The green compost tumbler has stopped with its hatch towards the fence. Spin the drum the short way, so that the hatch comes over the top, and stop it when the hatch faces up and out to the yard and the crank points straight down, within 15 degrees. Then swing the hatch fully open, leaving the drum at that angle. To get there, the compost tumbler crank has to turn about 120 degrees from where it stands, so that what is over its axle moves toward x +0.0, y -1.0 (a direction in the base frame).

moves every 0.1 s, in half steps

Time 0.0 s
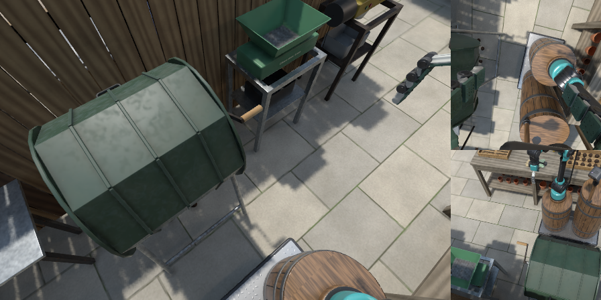C562 R578577297500600500561500421116

R499498498500500500496
R493512513501500502500
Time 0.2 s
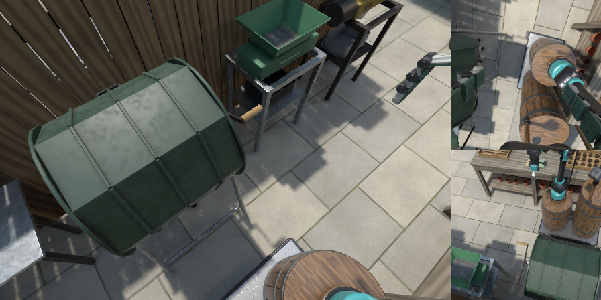C562 R578577298500600500561500421116

R481532536503500505491
R472550557502498508500
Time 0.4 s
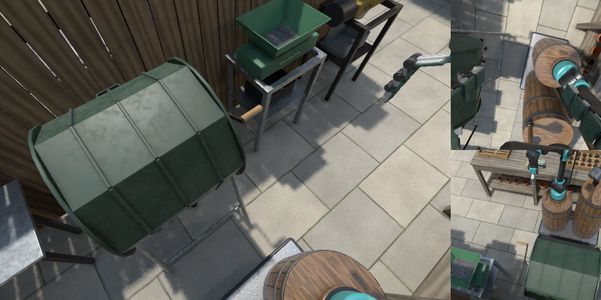C562 R576582303497600501561503421114

R467562569503498510485
R466568574504500511500
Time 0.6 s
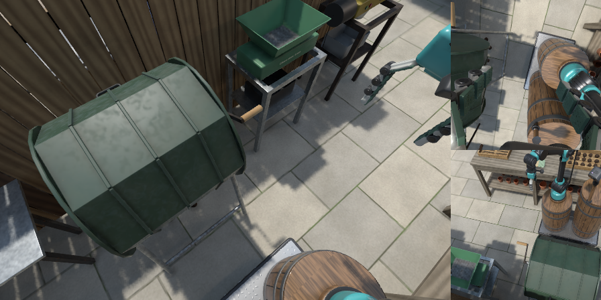C562 R572590311494600502561506421101

R463570573504500511496
R462570572504498511500
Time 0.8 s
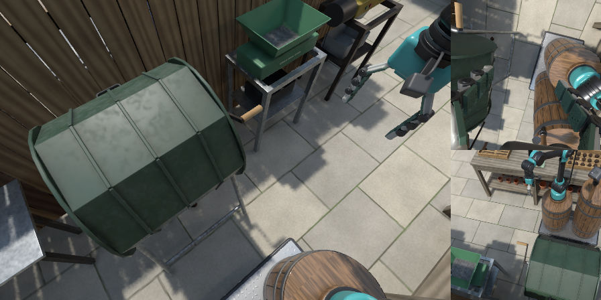C562 R568598319489599503561509421097

R465568572504498511494
R465568572504498511500
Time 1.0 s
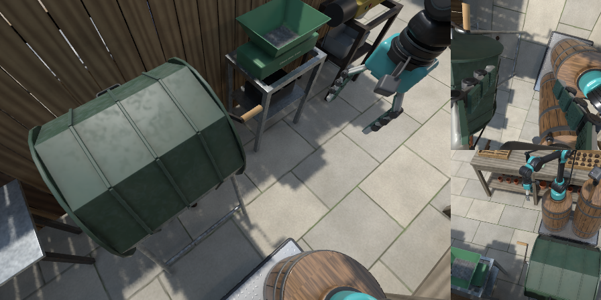C562 R564606327485599504561512422091

R465568572505498513494
R465566572507500512500
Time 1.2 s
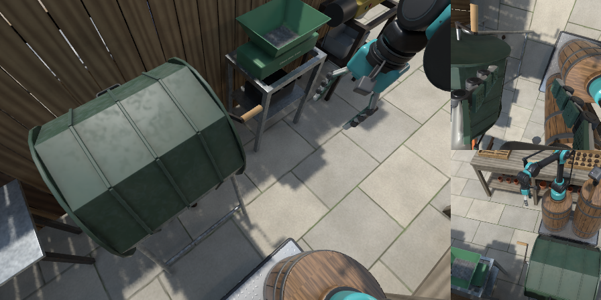C562 R561612333482598505561515423086

R466566574506500510495
R464566575504498511500
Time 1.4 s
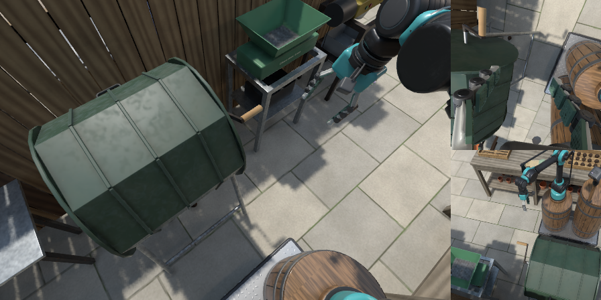C562 R556621344477597507561520423081

R465566577504498511494
R467566576504500511500
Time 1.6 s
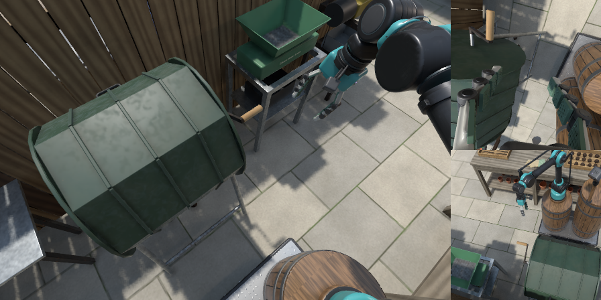C562 R552629353473596508560524424075

R466566574504500511495
R467566573506498510500
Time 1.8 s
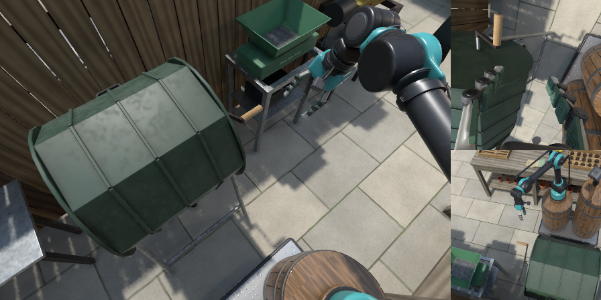C562 R548637361468594509559527424071

R465566572506498510500
R464566571504500511500
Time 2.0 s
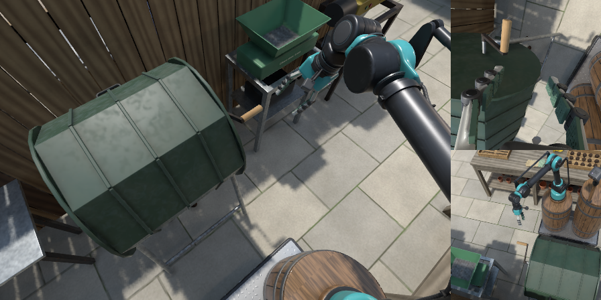C562 R545644369465593511559531425071

R465568570504500511500
R464570566506498510500
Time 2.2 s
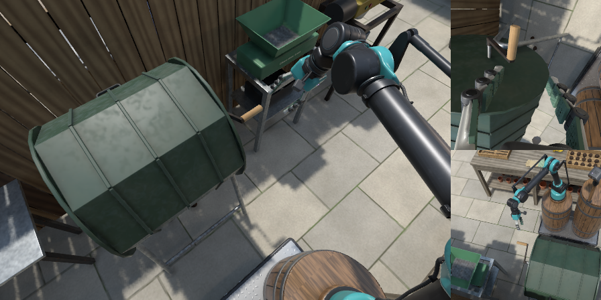C562 R541652377461591512557534426071

R462574563505498509500
R462578555503500505500
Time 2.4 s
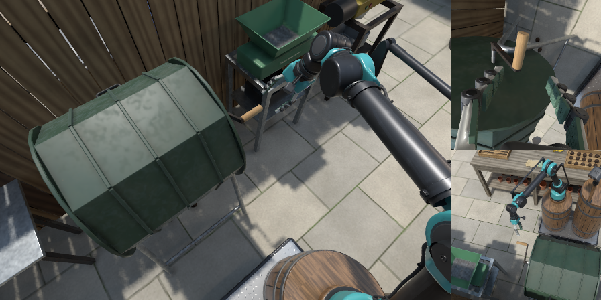C562 R536661384458590513557537426071

R460580547
R462572535501500502500
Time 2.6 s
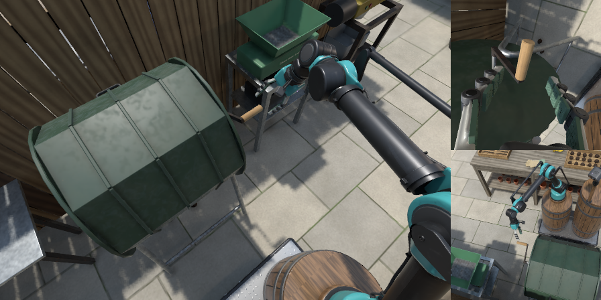C562 R532671389458590513557537426071

R470560521
R482538508
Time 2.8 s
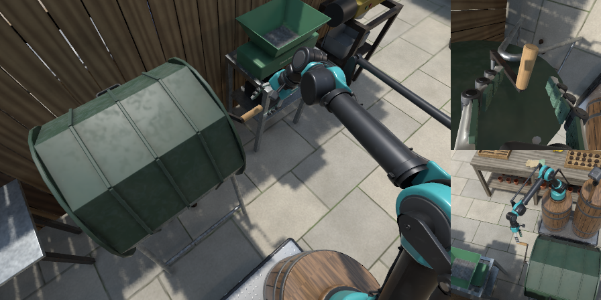C562 R529677391457589513556538426071

hold
R499498498
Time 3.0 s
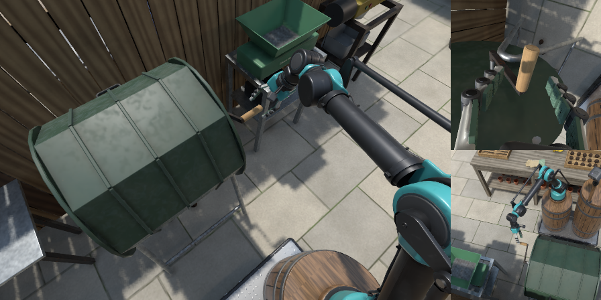C562 R528678391457589513556538427071

hold
hold
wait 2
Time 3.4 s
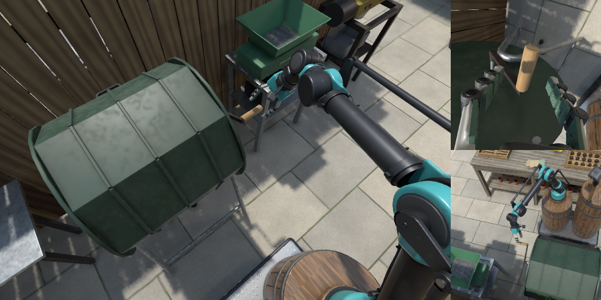C562 R528678392457589513556538427071

R502494495
R502492495
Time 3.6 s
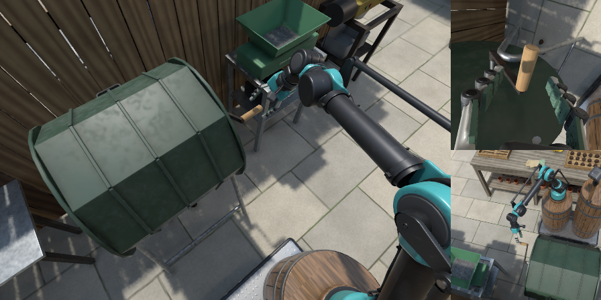C562 R528677391457589513556538426071

hold
hold
hold
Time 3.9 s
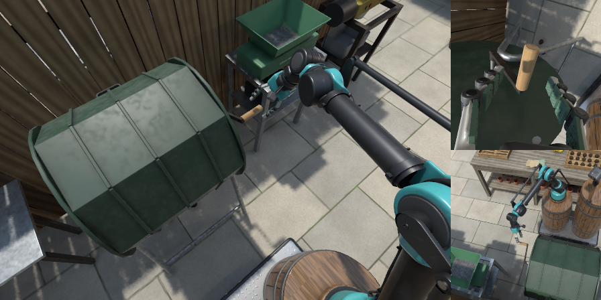C562 R528677391457589513556538426071

R491516500500500500482
R483534503500500500477
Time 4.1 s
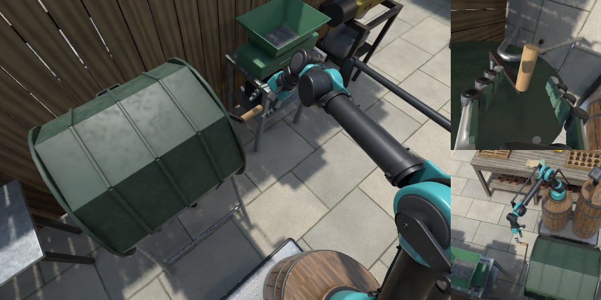C562 R528679391457589513556538426071

R476546506
R474550507500500500474
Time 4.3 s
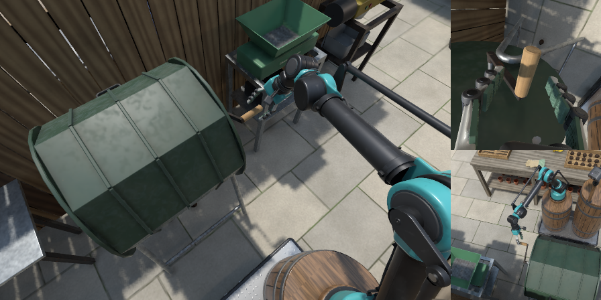C562 R525684392457589513556538426066

R477544504
R483532503
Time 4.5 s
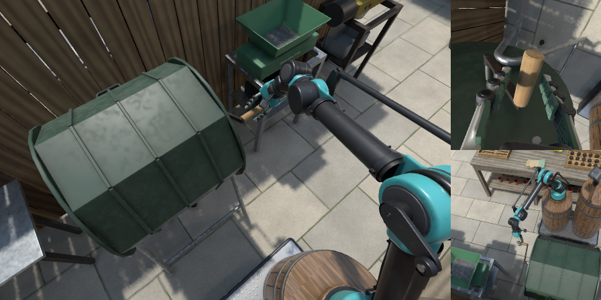C562 R523690393457589513556537426044

R491514500
hold
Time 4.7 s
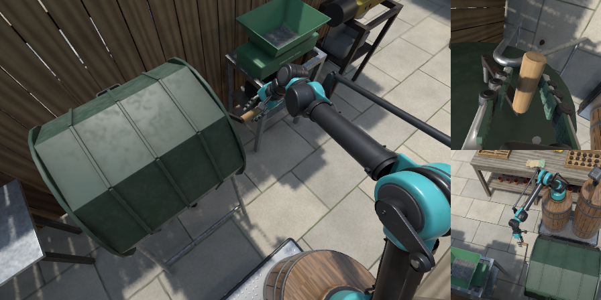C562 R521692393457589513556537426045

hold
R502496499500500500460
R501498497500500500460
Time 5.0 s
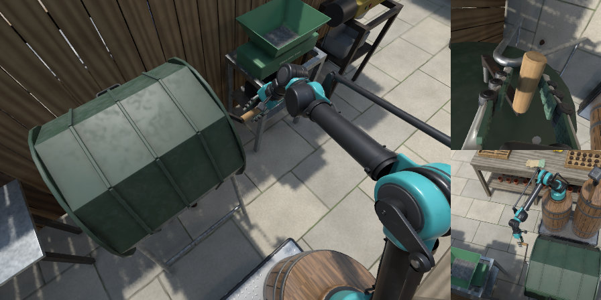C562 R521692393457589513556537426045

R501498497500500500460
hold
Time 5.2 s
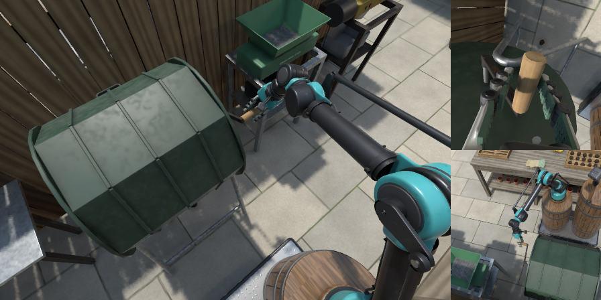C562 R521692393457589513556537426042

R499496498500500500463
hold
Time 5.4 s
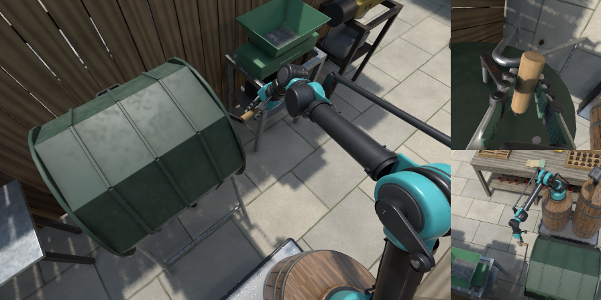C562 R522692393457590512557537426026

R498494501
hold
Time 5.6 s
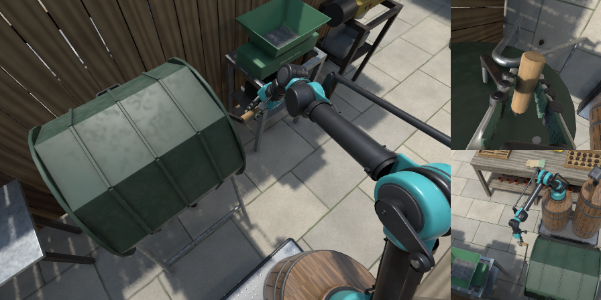C562 R522692393457590512557537426026

R501504497504500503500
R506522490507500505500
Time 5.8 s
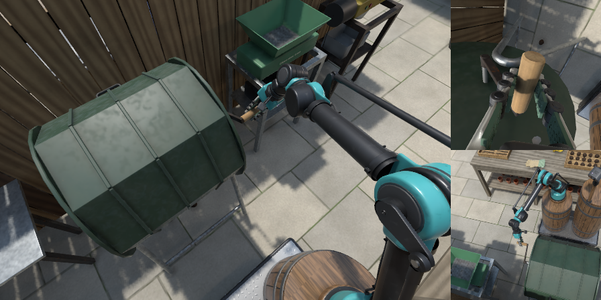C562 R522692393457589513557537427026

R512550484511500508500
R514576481512502509500
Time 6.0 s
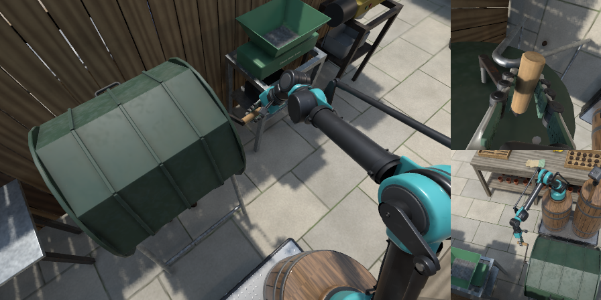C562 R523696392454587517555543428026

R510596485514500508500
R503604494514500508500
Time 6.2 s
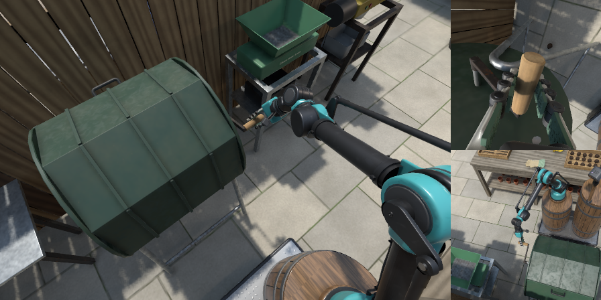C562 R524703390451584521553548430026

R496606505514500508500
R488604516517498509500
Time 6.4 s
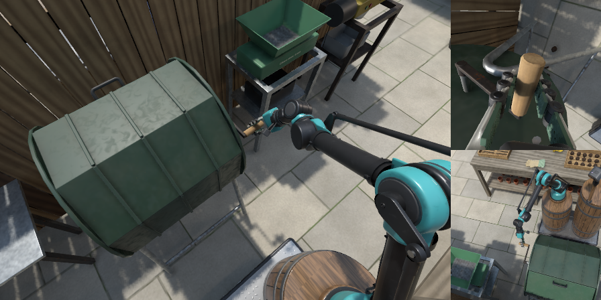C562 R524717389446580527549556433026

R478600526517498509500
R472594536514498508500
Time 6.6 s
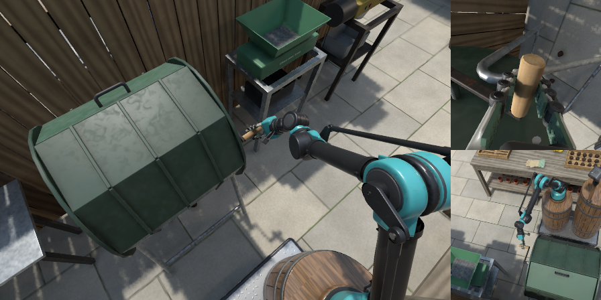C562 R523726391443576531547562437025

R464586545515498510500
R457578554517500511500
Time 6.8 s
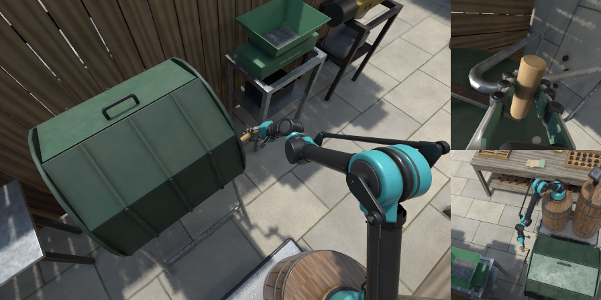C562 R520738396439570536545568442023

R451570564516502512500
R446562571515500510500
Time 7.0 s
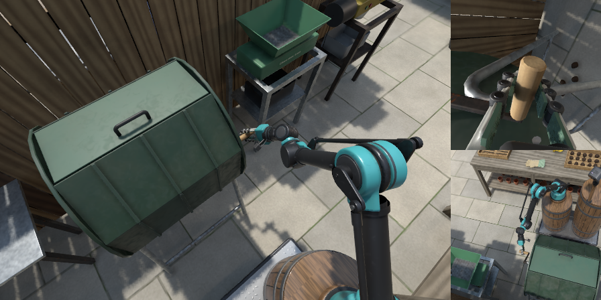C562 R515746402435564541540575447023

R440548577515500510500
R439536580515500510500
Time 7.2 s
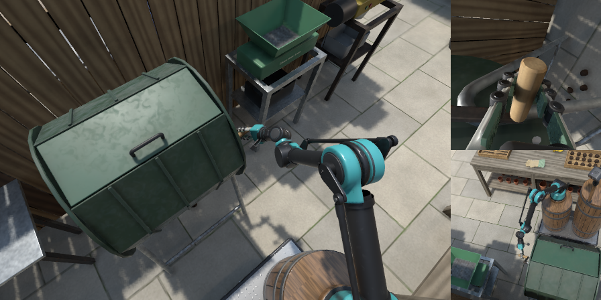C562 R509753410432558545537580452021

R438522578515500510500
R442508573515500510500
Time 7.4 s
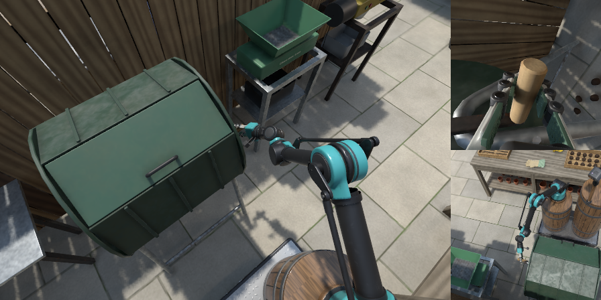C562 R502757418429551549532585458020

R452500561510500506500
R464494545506502503500
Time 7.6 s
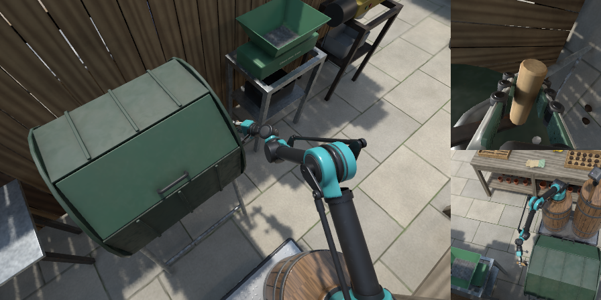C562 R497758425428546551529588462020

R479492528
R491492509500500500500
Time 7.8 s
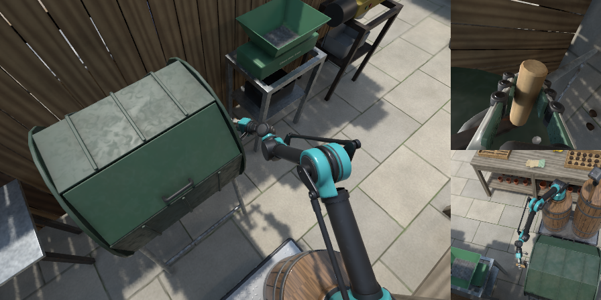C562 R494757429427545552528589463020

R498492501
R500492500499500498500
hold
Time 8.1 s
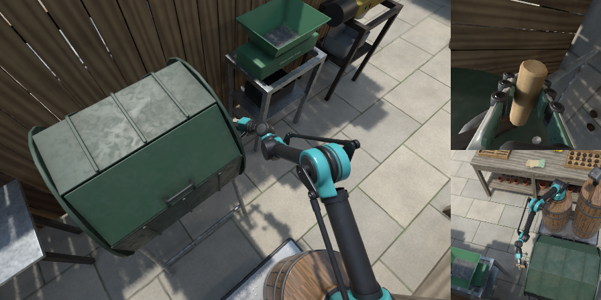C562 R494757429427545552528589463020

hold
R499492498499500498518
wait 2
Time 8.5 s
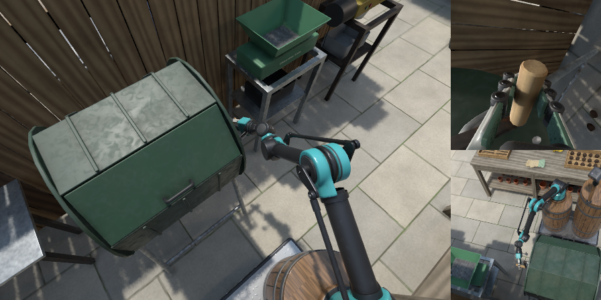C562 R494757429427545552528589463020

hold
hold
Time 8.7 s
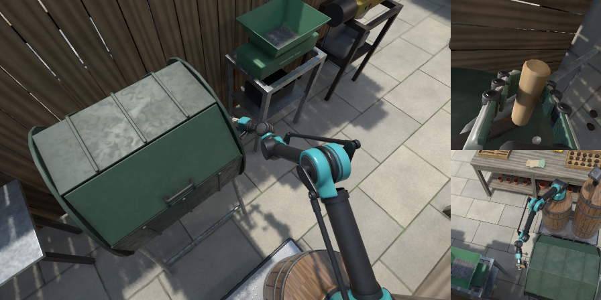C562 R494757429427545552528588463040

hold
R512490489500500500506
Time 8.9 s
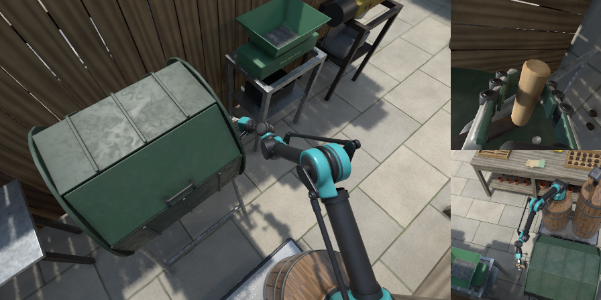C562 R494757429428545552528588463041

R533474473
R551458456
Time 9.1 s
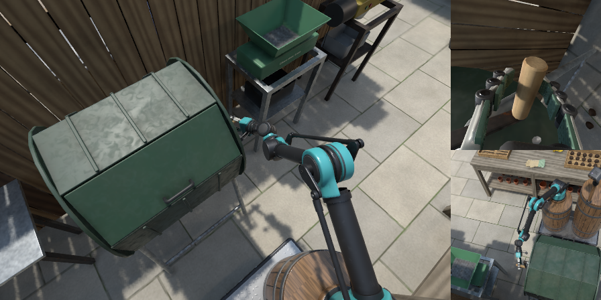C562 R497755426428545552528588463048

R558448440
R559444433500498500500
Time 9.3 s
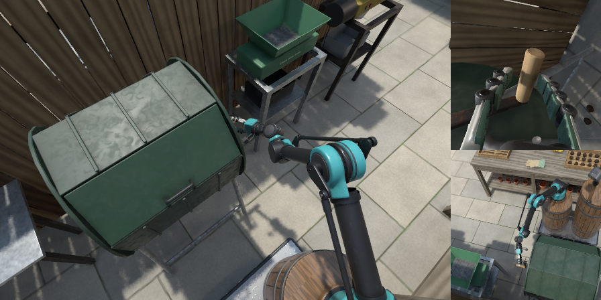C562 R504749420428545552528588463049

R555440430498496501500
R550440426497494502500
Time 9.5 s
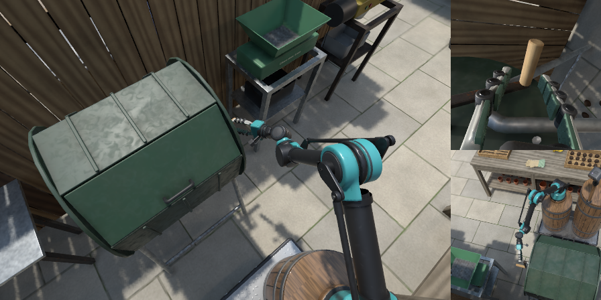C562 R510743413427545551528588463050

R547438424
R544438423498494501500
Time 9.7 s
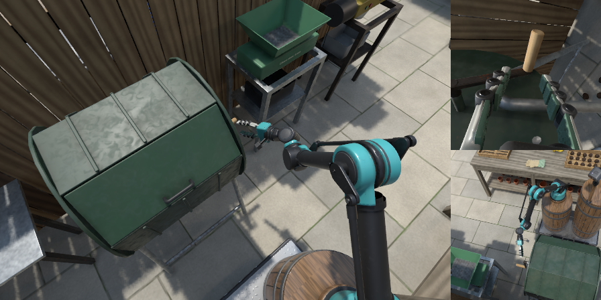C562 R515737404426545550529588462050

R541438422498494501500
R539436421497494502500
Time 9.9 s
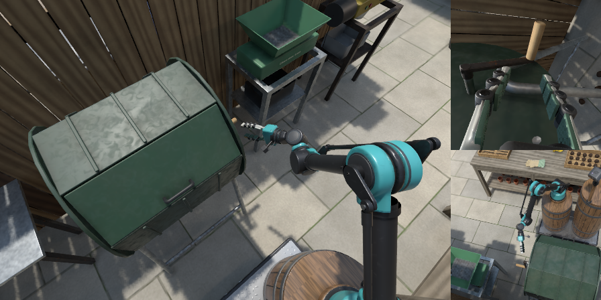C562 R520730396425545548529588462050

R533436420497494504500
R533436420497494504500
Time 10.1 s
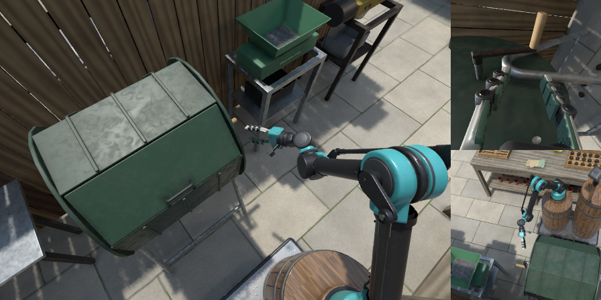C562 R524724387423545546529588462050

R529436417498494501500
R527436416498494501497
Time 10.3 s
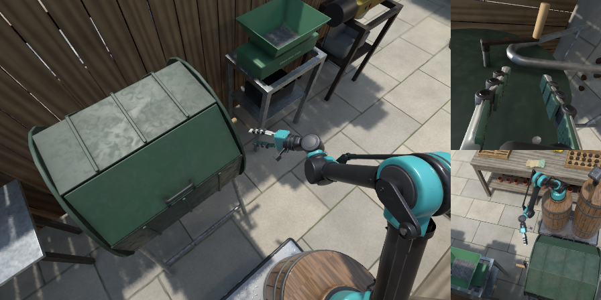C562 R527717378422545544529588462050

R522436417497494504500
R518436417497494504500
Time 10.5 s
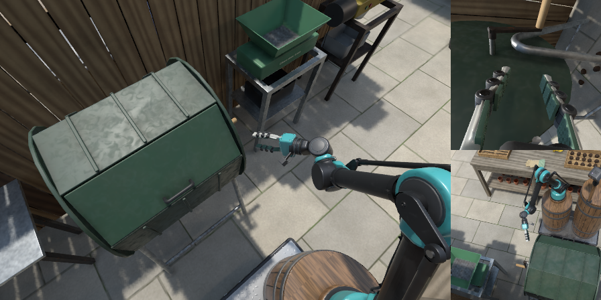C562 R530710369421545542529587461050

R514436414498494501500
R509436413498494501497
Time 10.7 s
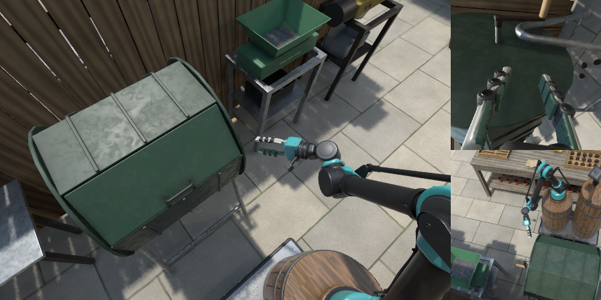C562 R531703360420545540530587461047

R504436413497496504500
R495438413497496504500
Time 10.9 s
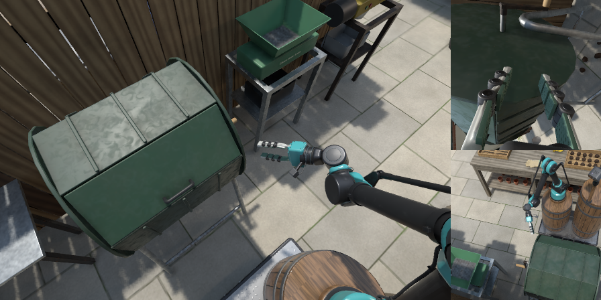C562 R532697351419545538530587461046

R485438412499494503500
R475440413499494503500
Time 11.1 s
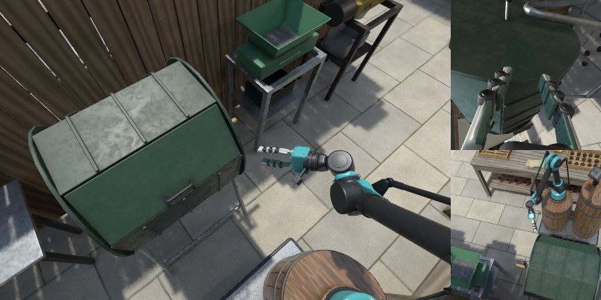C562 R531690341418545536530587461046

R467444416497494504500
R457446419497494504497
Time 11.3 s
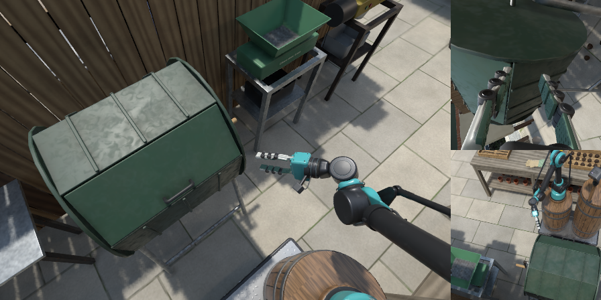C562 R527684332417545534530587460046

R447450422499494503500
R439454427499494503496
